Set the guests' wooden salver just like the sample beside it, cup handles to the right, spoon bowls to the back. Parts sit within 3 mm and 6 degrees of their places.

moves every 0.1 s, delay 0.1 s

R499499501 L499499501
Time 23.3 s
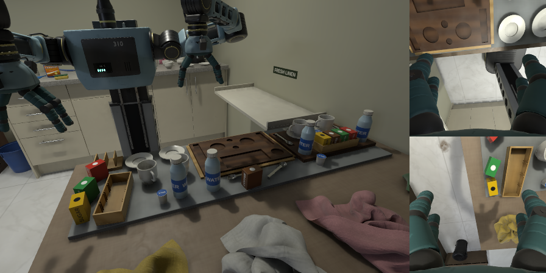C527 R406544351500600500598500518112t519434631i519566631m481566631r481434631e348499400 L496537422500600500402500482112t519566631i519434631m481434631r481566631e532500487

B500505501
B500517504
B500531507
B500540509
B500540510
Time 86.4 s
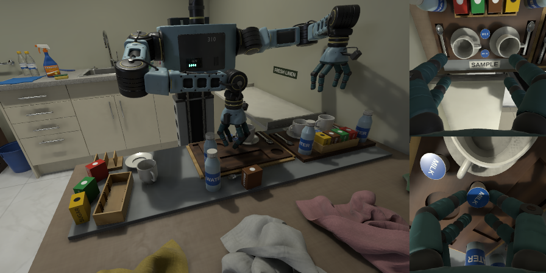C527 R523593414501600499579499439023t519481631i519520631m481518630r481483631e447530403 L614551440500600500403500474079t519548631i519453632m481452631r481548631e619510516

R499504501t500504499r500503499
Rm500497499
hold
Ri500495499m500499500
Rt500503499
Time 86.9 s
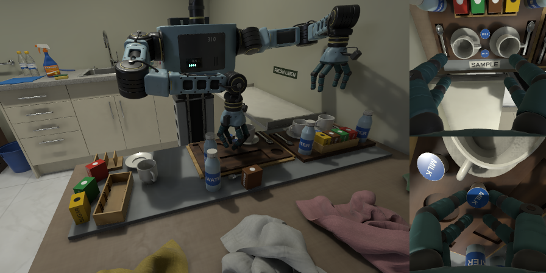C527 R523594414501600499579499439022t519481631i519519631m481514630r481486630e447530403 L614551440500600500403500474079t519548631i519453632m481452631r481548631e619510516

Ri500496499m500501500r500499500
hold
R499501500t500502500m500502501
R499503500i500496499
R499503501t500503499i500495499m500500501
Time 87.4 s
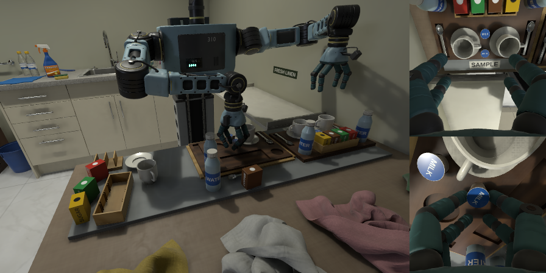C527 R523594414501600499579499439023t519481631i519520631m481515630r481485630e448531403 L614551440500600500403500474079t519548631i519453632m481452631r481548631e619510516

R499503501t500502499i500497499
Rt500501500i500499500m500499500
Rt500499500i500501500m500501499r500499500
Rt500496500i500503500m500504499r500497500
Rt500494500i500505500m500506500r500494500
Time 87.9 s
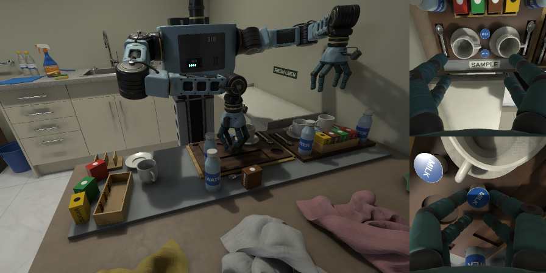C527 R523595414501600499579499439025t519480631i519521631m481516630r481484630e448531403 L614551440500600500403500474079t519548631i519453632m481452631r481548631e619510516

Rt500493500i500507500m500509501r500491501
Ri500504500r500492501
Rt500498500m500506501
R498498501
R498491501r500498500
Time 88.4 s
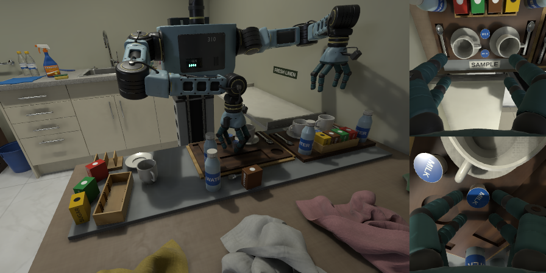C527 R523595414501600499579499439037t519473631i519526631m481525631r481475631e448531403 L614551440500600500403500474079t519548631i519453632m481452631r481548631e619510516

R499481500
R499464500
R498448500500498500500t500495500i500506500m500506500r500494500
R492435497500495500500t500483500i500518500m500518500r500482500e492469494
R484431492500492500500t500483500
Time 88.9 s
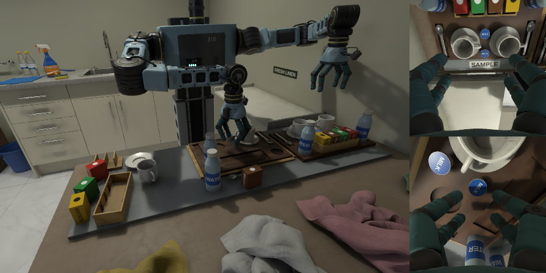C527 R523582414501600499580499440043t519471631i519529631m481529631r481471631e446524401 L614551440500600500403500474079t519548631i519453632m481452631r481548631e619510516

R471440484500490500500m500513500r500487500
R458454477500489501500
R445474469500487501500
R436488462500486501500
R430497459501484501500
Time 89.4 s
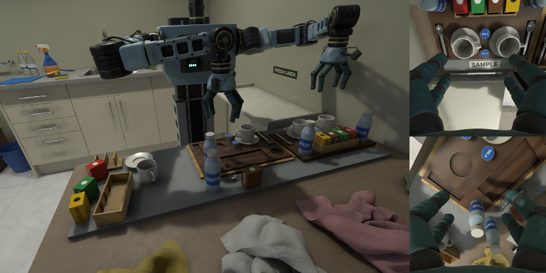C527 R508561404502600499589498454072t519456631i519544631m481544631r481456631e428516401 L614551440500600500403500474079t519548631i519453632m481452631r481548631e619510516

R428499458500484501500e439497519
R427500458500483501500
R427500458500483501500
R427500458500482502500
R427500458500482502500
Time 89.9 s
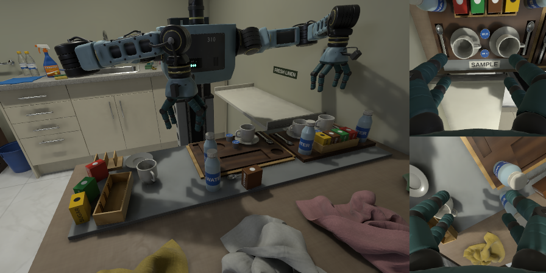C527 R479561384502600500597498477073t519456631i519544631m481544631r481456631e404516409 L613551440500600500403500474079t519548631i519453632m481452631r481548631e619510516

R427500458500483501500
R428501459500484501500
R431506461499485501500e481497516
R437514464499486501500
R449532471499488501500
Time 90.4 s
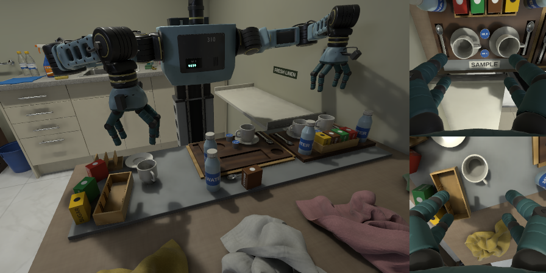C527 R450562365501600501600499501073t519456631i519544631m481544631r481456631e393515417 L613551440500600500403500474079t519548631i519453632m481452631r481548631e619510516

R461548478499489501500
R475557487499491501500
R485555493499493501500
R493544498
R497532500
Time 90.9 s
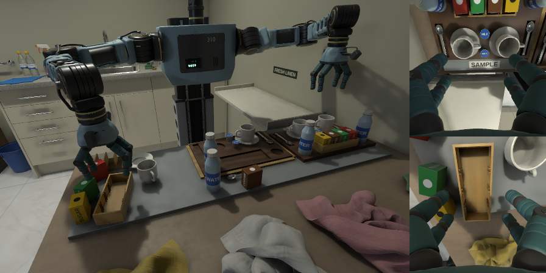C527 R437581356501600501599499515073t519456631i519544631m481544631r481456631e392521418 L613551440500600500403500474079t519548631i519453632m481452631r481548631e619510516

R499518501
hold
hold
hold
hold
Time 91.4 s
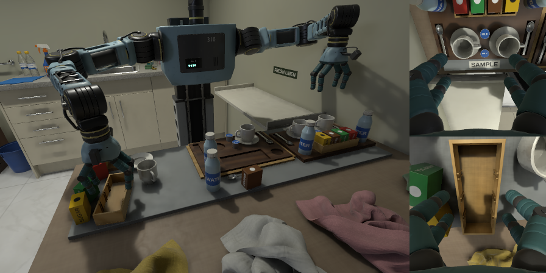C527 R437588356500600500599500516073t519456631i519544631m481544631r481456631e392522418 L613551440500600500403500474079t519548631i519453632m481452631r481548631e619510516

R499505501
R499511501500499501500
R499516501
R500518501
R500515501
R500512501
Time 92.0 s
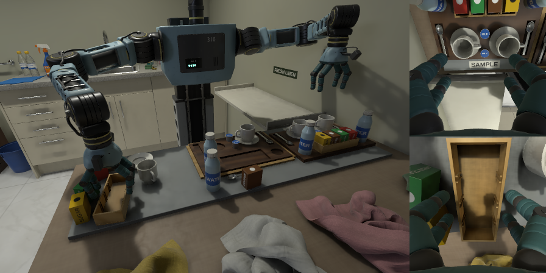C527 R436593356499600500599501517073t519456631i519544631m481544631r481456631e393524418 L613551440500600500403500474079t519548631i519453632m481452631r481548631e619510516

hold
hold
R499500501
Rt500505500i500496500m500496500r500505500
hold
Ri500496500m500496500r500505500
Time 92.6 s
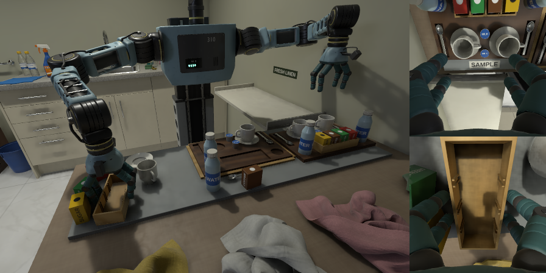C527 R436596356499600500599501517069t519458631i519543631m481543631r481458631e394525418 L613551440500600500403500474079t519548631i519453632m481452631r481548631e619510516

Rt500503500i500496500m500496500r500504500
Rt500504500i500494500m500495500r500506500
Rt500509499i500487499m500487499r500514499
Rt500514498i500479497m500479497r500521497
Rt500513498
R500499501t500510499i500483498m500483498r500516498
R500497501t500507500i500487499m500487499r500512499
R500494501t500505500i500490499m500490499r500510499
R500489501t500504499i500492499m500492499r500508499
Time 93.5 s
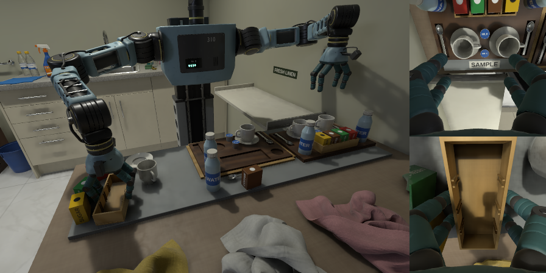C527 R436596356499600500599501517061t519462631i519539631m481539631r481462631e393524418 L613551440500600500403500474079t519548631i519453632m481452631r481548631e619510516

R500486501r500508499
R500485501i500491499
R500486501t500505500
R500490501
hold
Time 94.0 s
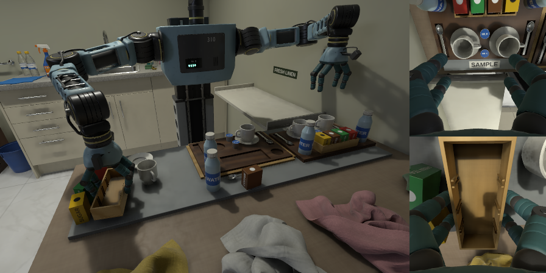C527 R436590356499600500599501517062t519461631i519539631m481539631r481462631e393523418 L613551440500600500403500474079t519548631i519453632m481452631r481548631e619510516

hold
hold
R500487501e500494499
R500474501e499489499
R499454501
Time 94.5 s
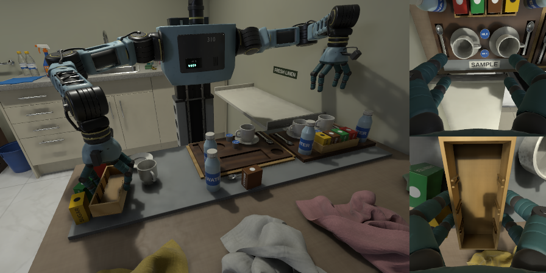C527 R437586356500600500599500517062t519461631i519539631m481539631r481461631e392521418 L613551440501600500403500474079t519548631i519453632m481452631r481548631e619510516

R500441501500501500500
R505434503500505500500
R512438506500510500500
R526455512501514500500
R541473517501516500500
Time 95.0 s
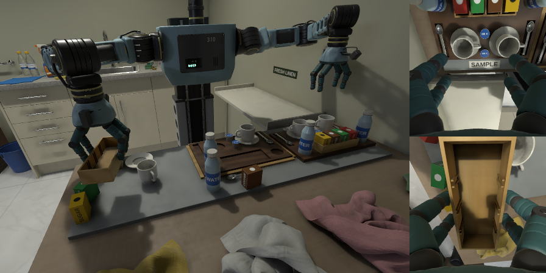C527 R440561358500600500600500507062t519461631i519539631m481539631r481461631e392515418 L613551440501600500403500474079t519548631i519453632m481452631r481548631e619510516

R557488523501520500500e517496484
R568495528500525500500
R575498531500529500500
R577499532500532499500
R578500532500533499500
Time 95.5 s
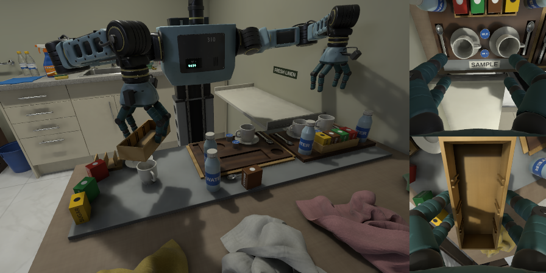C527 R468558370499600500595501470062t519461631i519539631m481539631r481461631e404514409 L613551440501600500403500474079t519548631i519453632m481452631r481548631e619510516

R578500532500534499500
R578500532500535499500e554499477
R578500532500535499500e560497480
R578500532500534499500e563496484
R577500532500532499500
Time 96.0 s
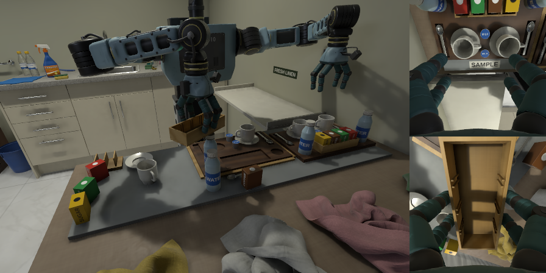C527 R501558385498600500568501427062t519461631i519539631m481539631r481461631e428514401 L613551440501600500403501474079t519548631i519453632m481452631r481548631e619510516

R574500531500529499500
R569501529500525499500
R557511525500520498500
R543524519499516498500
R526544512499513498500
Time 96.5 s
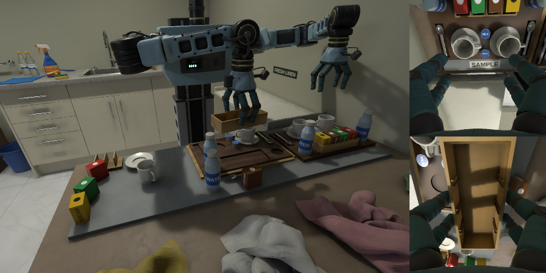C527 R529562398498600501538501407062t519461631i519539631m481539631r481461631e453515402 L614551440500600500403500474079t519548631i519453632m481452631r481548631e619510515

R513560506500510499500e512527505
R504565502e506527504
R500560501
R499547501
R499533501499500499500
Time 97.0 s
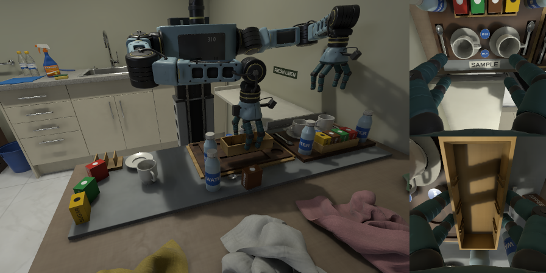C527 R532586399499600501529502404062t519461631i519539631m481539631r481461631e457526404 L613551440500600500403500474079t519548631i519453632m481452631r481548631e619510516

R499518501
hold
hold
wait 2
R498500501
R498501501
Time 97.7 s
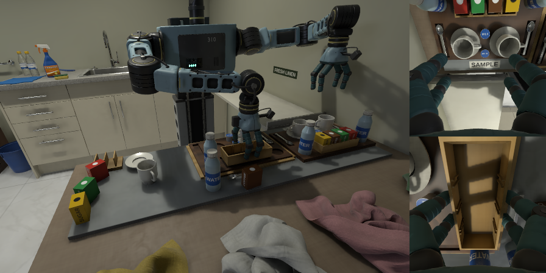C527 R533591399499600500529501404062t519461631i519539631m481539631r481461631e457528404 L614551440500600500403500474079t519548631i519453632m481452631r481548631e619510516

R498504501
R498506500
R499508500500499500500
R499508501
hold
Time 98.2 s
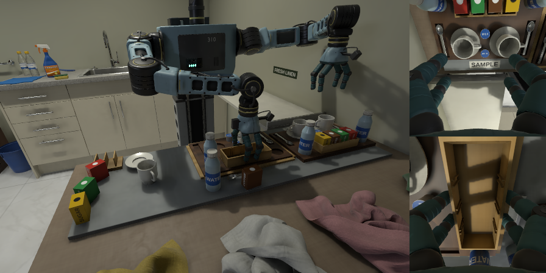C527 R532594399499600501530501405062t519461631i519539631m481539631r481461631e457529404 L614551440500600500403500474079t519548631i519453632m481452631r481548631e619510516

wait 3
Rt500502500i500496500m500496500r500504500
Rt500501500i500501500m500499500r500499500
Rt500498500i500502500m500502500r500498500
Rt500496500i500504500m500504500r500496500
Rt500492500i500506500m500507500r500493500
Rt500494500i500505500m500505500r500494500
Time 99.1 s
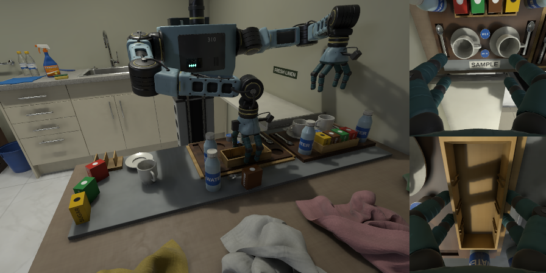C527 R532594399499600501530501405068t519458631i519542631m481542631r481459631e457529405 L614551440500600500403500474079t519548631i519453632m481452631r481548631e619510516

Ri500503500
Rr500499500
R499495500
R499487500
R498472501500499500500
